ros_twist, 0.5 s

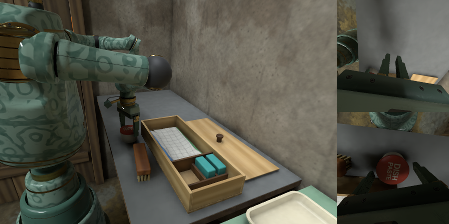R 326 47 851, 0 0 -100, -41 91 0, 100. L 391 290 986, 1 0 -100, 100 8 1, 16. Base. Camera 242 -729 1263, 30 87 -39, 95 -31 3

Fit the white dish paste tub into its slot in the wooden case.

right_twist: {linear: {x: -0.001, y: 0.000, z: -0.001}, angular: {x: 0.00, y: 0.00, z: 0.00}}
right_gripper: {position: 0.089}
left_twist: {linear: {x: 0.000, y: 0.000, z: 0.000}, angular: {x: 0.00, y: 0.00, z: 0.00}}
left_gripper: {position: 0.016}
cmd_vel: {linear: {x: 0.000, y: 0.000}, angular: {z: 0.000}}
